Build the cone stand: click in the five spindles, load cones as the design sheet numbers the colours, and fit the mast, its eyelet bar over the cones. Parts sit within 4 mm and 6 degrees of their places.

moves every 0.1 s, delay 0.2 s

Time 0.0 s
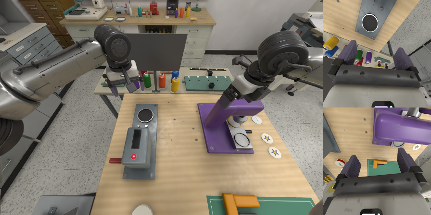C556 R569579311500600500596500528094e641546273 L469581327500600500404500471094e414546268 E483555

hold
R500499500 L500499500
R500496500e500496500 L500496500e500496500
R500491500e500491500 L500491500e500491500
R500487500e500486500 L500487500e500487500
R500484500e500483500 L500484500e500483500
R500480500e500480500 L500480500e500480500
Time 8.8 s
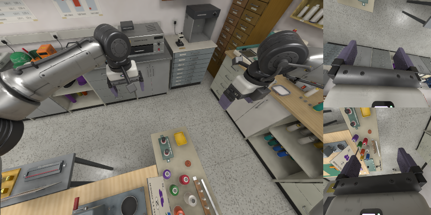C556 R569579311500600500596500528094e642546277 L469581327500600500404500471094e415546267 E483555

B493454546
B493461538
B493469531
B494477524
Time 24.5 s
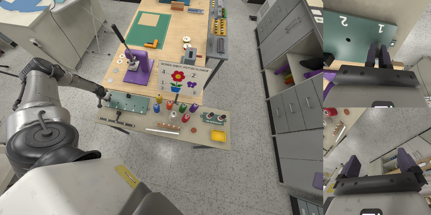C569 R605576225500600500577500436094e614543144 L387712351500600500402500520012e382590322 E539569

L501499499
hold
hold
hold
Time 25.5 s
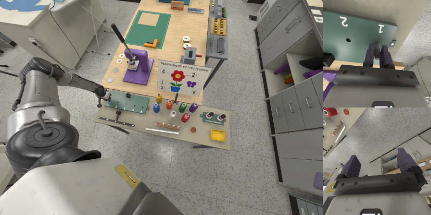C569 R605575225500600500577500436094e614543144 L387712351500600500402500520025e381590322 E539569

hold
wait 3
L499489500
L502479499
L514477494
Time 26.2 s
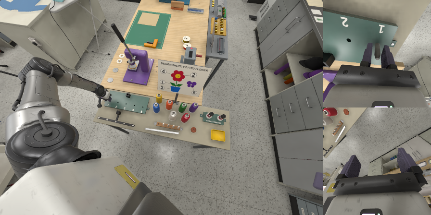C569 R605575225500600500577500436094e614543144 L387711351500600500402500520025e381588322 E539569

L531482486
L543490481
L546497479
L549500478
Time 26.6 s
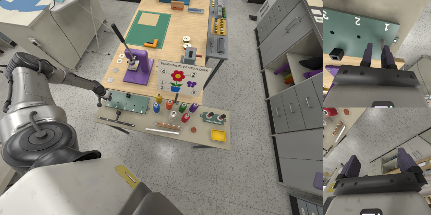C569 R605575225500600500577500436094e614543144 L396702347500600500402500521025e377581321 E539569

L550500477
L549500477
L548501478
L549501478
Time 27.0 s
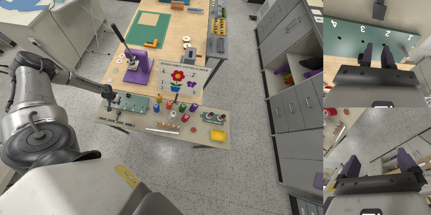C569 R605575225500600500577500436094e614543144 L417702338500600500402500521025e382584324 E539569

L549500478
L549500478
L549500478e528517511
L549500477e533517512
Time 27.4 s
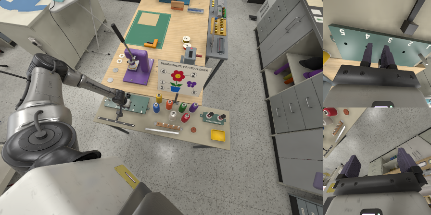C569 R605575225500600500577500436094e614543145 L438702328500600500402500520025e390591328 E539569

L549500478e533518510
L548501478
L548500478
L549500477
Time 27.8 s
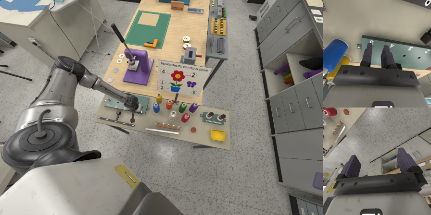C569 R605575225500600500577500436094e614543144 L459702319500600500402500520025e405600332 E539569

L549500477e542519504
L549500478e544517502
L549500479e544517499
L548500478e545517496
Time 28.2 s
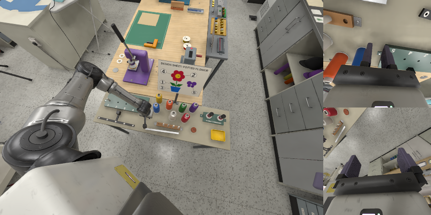C569 R605575225500600500577500436094e614543145 L480702309500600500402500520025e422608333 E539569

L546502478e544517494
L539511482
L529521487
L514524493
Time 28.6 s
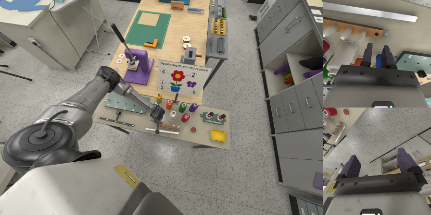C569 R605575225500600500577500436094e614543144 L501703299500600500402500520025e440615330 E539569

L504520498500500500500
L500511500
L500504501
hold
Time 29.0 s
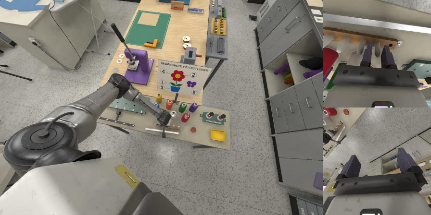C569 R605575225500600500577500436094e614543145 L506712297500600500402500520025e445621326 E539569

L499500500
hold
hold
hold
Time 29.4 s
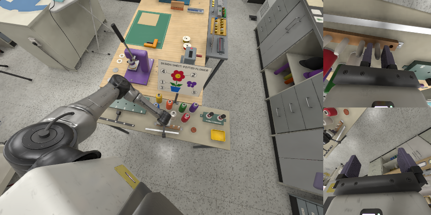C569 R605575225500600500577500436094e614543144 L506712297500600500402500520025e445621326 E539569

L499500500
L499500500500500500475
L499500500
hold
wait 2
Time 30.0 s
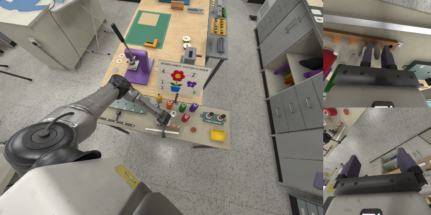C569 R605575225500600500577500436094e614543144 L506712297500600500402500520020e445621326 E539569

hold
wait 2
L500494500
L500487500
L499481501e498489508
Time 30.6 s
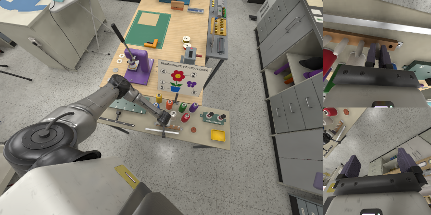C569 R605575225500600500577500436094e614543144 L506712297500600500402500520012e445620327 E539569

L497479502
L485480508
L469484515
L458490521
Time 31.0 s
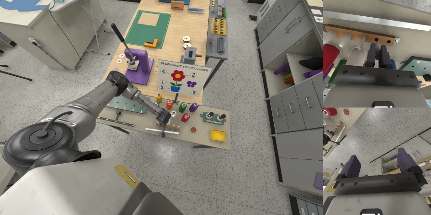C569 R605575225500600500577500436094e613543144 L505704298500600500402500520012e441615330 E539569

L454497523e459481507
L453501523e459480504
L453500524e459481501
L453500524e459481499
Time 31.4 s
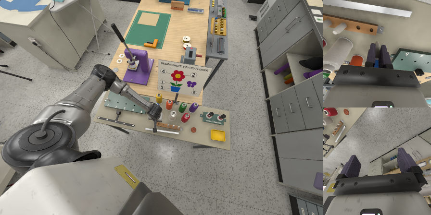C569 R605575225500600500577500436094e614543144 L487700307500600500402500520012e423607333 E539569

L453500524e461481497
L453500524e463481495
L453500524e465480494
L453500524
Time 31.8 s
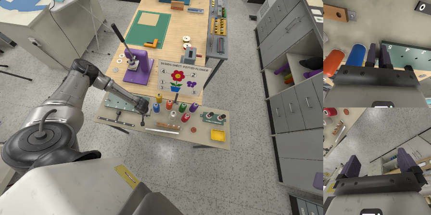C569 R605575225500600500577500436094e614543144 L466701317500600500402500520012e405599332 E539569

L453500524
L452501523
L452500524
L453500524
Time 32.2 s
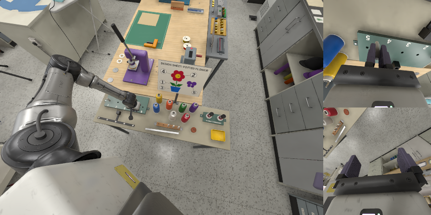C569 R605575225500600500577500436094e614543144 L446701327500600500402500520012e392591328 E539569

L453500524
L453500523
L453500523e487489493
L456502522e491491495
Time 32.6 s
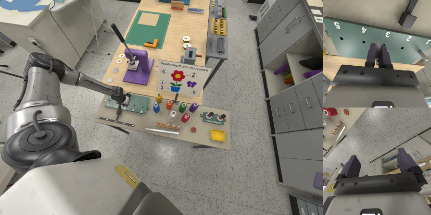C569 R605575225500600500577500436094e614543144 L425701338500600500402500520012e382585324 E539569

L461504521e495496497
L473510513
L486514507
L497511502
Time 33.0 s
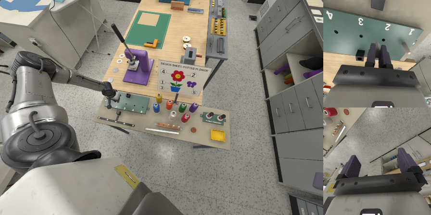C569 R605576225500600500577500436094e614543144 L407702347500600500402500520012e380583323 E539569

hold
hold
L500500500
hold
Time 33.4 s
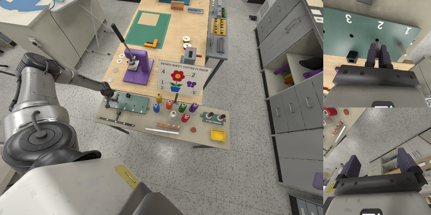C569 R605576225500600500577500436094e614543144 L405706348500600500402500520012e382585323 E539569

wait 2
L500505500
L500509500
L501509499
L501508500
L500508501
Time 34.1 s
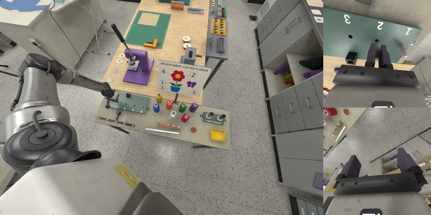C569 R605576225500600500577500436094e614543144 L405708348500600500402500520012e383587324 E539569

L500508500
hold
L500501500
hold
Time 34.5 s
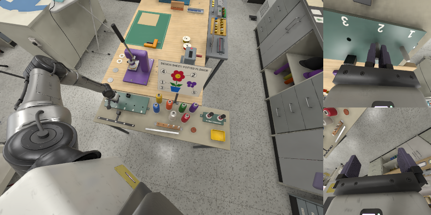C569 R605576225500600500577500436094e614543144 L405712348500600500402500520012e385590325 E539569

hold
L500504498
L501507497
L501510496
L501512495
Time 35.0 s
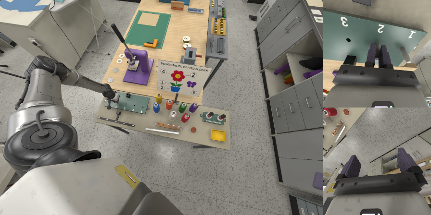C569 R605576225500600500577500436094e614543144 L405712348500600500402500520012e385590325 E539569

L501513495
hold
hold
L501509496
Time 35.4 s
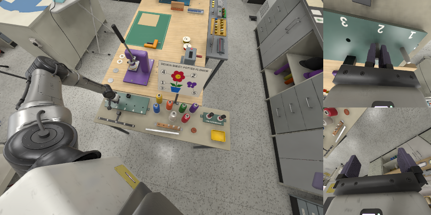C569 R605576225500600500577500436094e614543144 L406712347500600500402500520012e385590324 E539569

L501506497
L501502499
L500499500
hold
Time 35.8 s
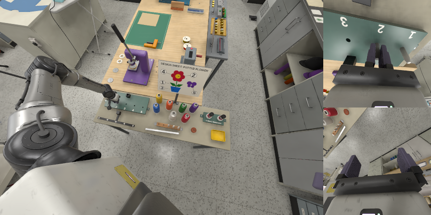C569 R605576225500600500577500436094e614543144 L405712348500600500402500520012e385590324 E539569

hold
hold
L500499500500500500513
L500500500
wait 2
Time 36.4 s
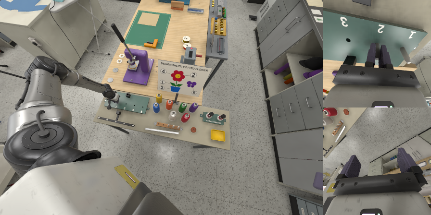C569 R605575225500600500577500436094e614543144 L405712348500600500402500520012e385590324 E539569

hold
hold
hold
hold
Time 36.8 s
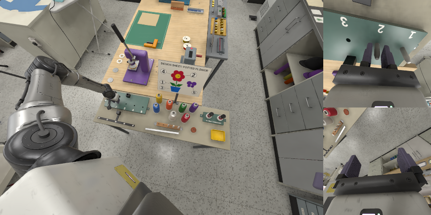C569 R605576225500600500577500436094e614543144 L405712348500600500402500520025e385590324 E539569

L500489500
L503478498
L515477493
L531483485
L544491480
L548497478e514506509
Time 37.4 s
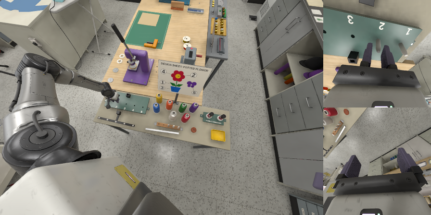C569 R605576225500600500577500436094e614543144 L410704345500600500402500520025e381585323 E539569

L550500476e519510511
L550500476e521513511
L549501476
L549500477
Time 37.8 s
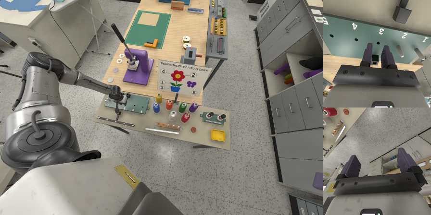C569 R605575225500600500577500436094e614543144 L431702336500600501402500520025e388588327 E539569

L550500476
L550500476
L549500476e535518509
L549500477e538517509
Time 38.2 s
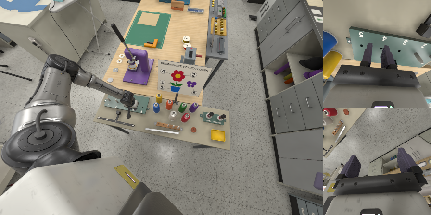C569 R605575225500600500577500436094e614543145 L452702325500600500402500520025e399596331 E539569

L550500477
L549501477
L549500476
L550500477e544517500
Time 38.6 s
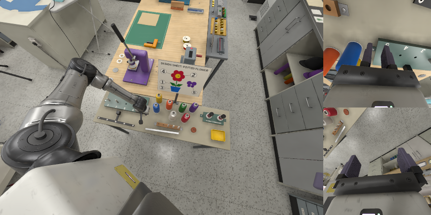C569 R605575225500600500577500436094e614543145 L473702315500600500402500520025e416604333 E539569

L550500477e546515499
L549500477e546515496
L549500476e545515493
L548501477e545514490
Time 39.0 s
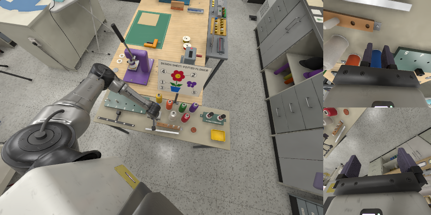C569 R605575225500600500577500436094e614543145 L495702305500600501402500520025e435612333 E539569

L541511481
L530520486
L515524492
L504521498
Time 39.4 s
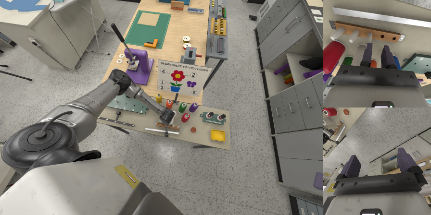C569 R605575225500600500577500436094e614543145 L514705296500600501402500520025e452619327 E539569

L499512501
hold
hold
L500500500
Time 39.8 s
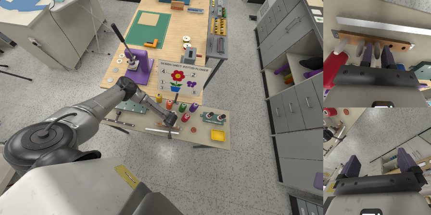C569 R605575225500600500577500436094e614543145 L516712295500600500402500520025e454622324 E539569

hold
hold
L500500500500501500475
hold
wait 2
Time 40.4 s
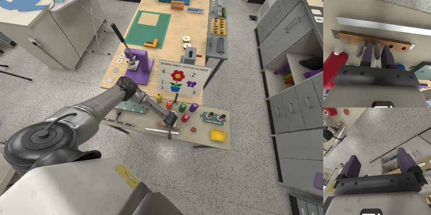C569 R605575225500600500577500436094e614543144 L516712295500600500402500521025e454622324 E539569

hold
hold
hold
hold
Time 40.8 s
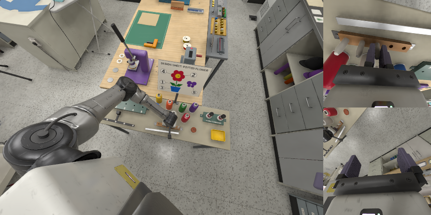C569 R605575225500600500577500436094e614543144 L516712295500600500402500521013e454622324 E539569

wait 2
L500494500
L500487500
L499480501e497488509
L496478502e494486511
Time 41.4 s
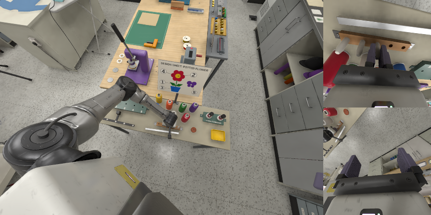C569 R605575225500600500577500436094e614543145 L516710295500600501402500521012e453621325 E539569

L483480509e481485513
L467485517e467484514
L456492523e458483513
L453498525e455484510
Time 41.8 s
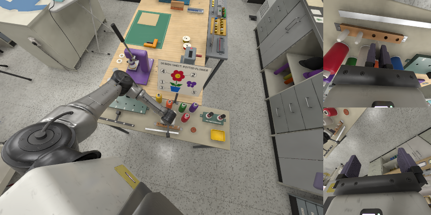C569 R605575225500600500577500436094e614543144 L509701299500600501402500521012e446614331 E539569

L452500525e455485507
L452500525e456484505
L453500525e458483502
L452501525e459482500
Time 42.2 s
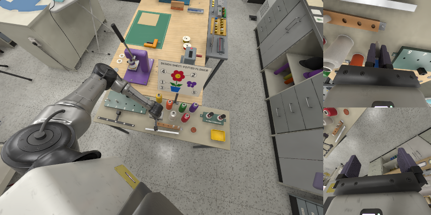C569 R605575225500600500577500436094e614543144 L488700310500600500402500521012e426607334 E539569

L452501525e460482498
L452500525e461482496
L453500525e465481495
L453500526
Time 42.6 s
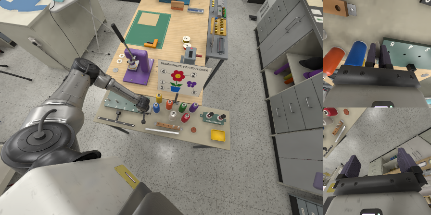C569 R605575225500600500577500436094e614543144 L468701321500600500402500521012e409599333 E539569

L452500526
L452500525500499500500
L452500525
L453500525
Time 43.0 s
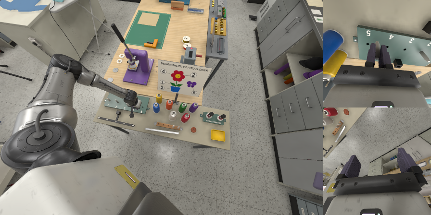C569 R605575225500600500577500436094e614543144 L447701332500600500402500520012e395592330 E539569

L455501524
L459504521e488490495
L472511514
L487515508
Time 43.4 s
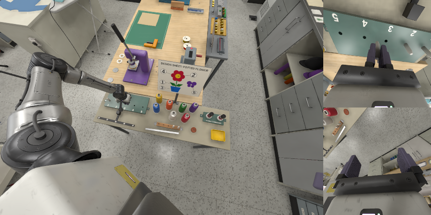C569 R605575225500600500577500436094e614543144 L427702342500600500402500520012e386587326 E539569

L497511502
hold
L500500500
hold
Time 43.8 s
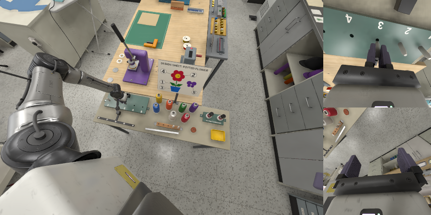C569 R605575225500600500577500436094e614543144 L424706344500600500402500520012e388588327 E539569

hold
hold
hold
L500505500
L500509500
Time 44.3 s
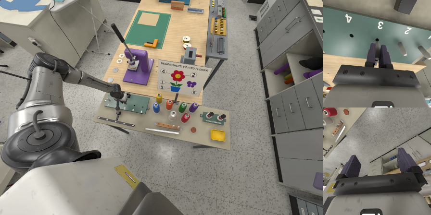C569 R605575225500600500577500436094e614543144 L424706344500600500402500520012e388588327 E539569

L501509500
L500507501
L500508500
L500508500
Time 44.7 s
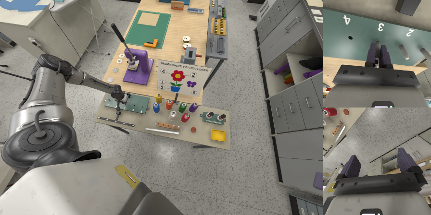C569 R605575225500600500577500436094e614543144 L424709344500600500402500520012e390591327 E539569

L500505500
hold
hold
L500504498
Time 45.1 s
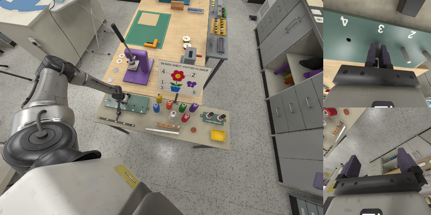C569 R605575225500600500577500436094e614543144 L424711344500600500402500520012e391592328 E539569

L500507497
L500510496
L500512494
L500513494
hold
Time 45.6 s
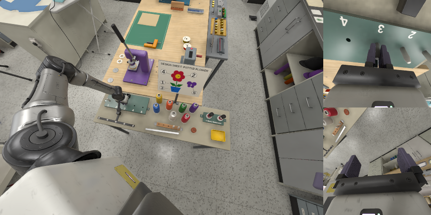C569 R605576225500600500577500436094e614543144 L424712344500600501402500520012e391593327 E539569

hold
L500509495
L500506497
L500502498
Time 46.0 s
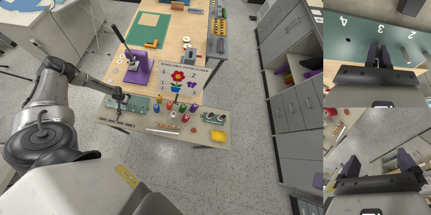C569 R605576225500600500577500436094e614543144 L424712344500600501402500520012e391593327 E539569

L501499499
hold
hold
L501499499499500500513
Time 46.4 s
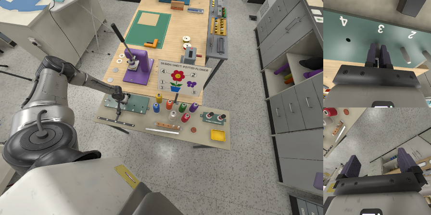C569 R605575225500600500577500436094e614543144 L424712344500600501402500520012e391593327 E539569

L500500499
hold
hold
hold
L500500501
